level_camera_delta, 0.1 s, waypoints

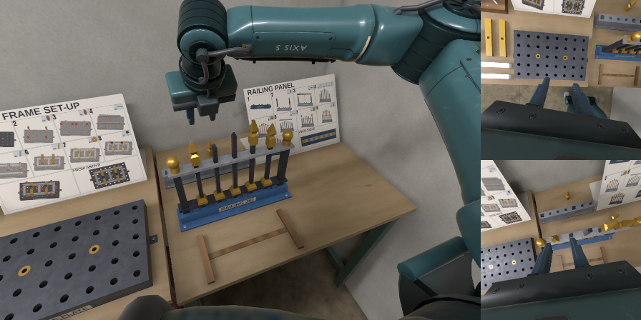R -82 249 415, -17 87 47, 94 0 35, 34. L -377 236 155, -7 94 34, 98 0 19, 43. Base. Head -21 42. Camera 631, 0 67 74, 100 0 0

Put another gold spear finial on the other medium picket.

R500500500500501501500 L500501500 B500459500 E502500
